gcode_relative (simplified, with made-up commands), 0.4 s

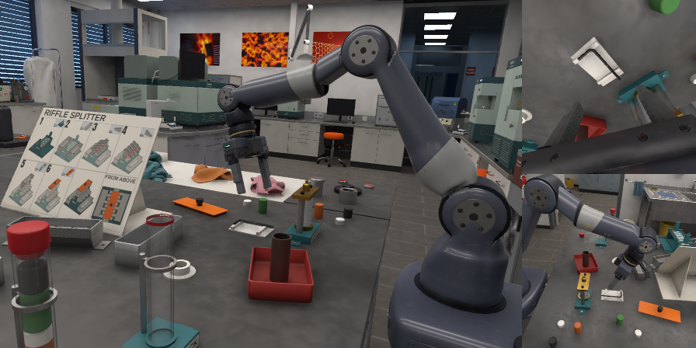R 531 7 113, -35 10 -93, -30 -95 1, 80. Base. Camera 126 781 341, 44 -87 -22, -89 -46 5

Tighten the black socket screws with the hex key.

G91 G1 X30.2 Y-2.2 Z-28.0 A2.2 B6.3 C17.1 S79.9
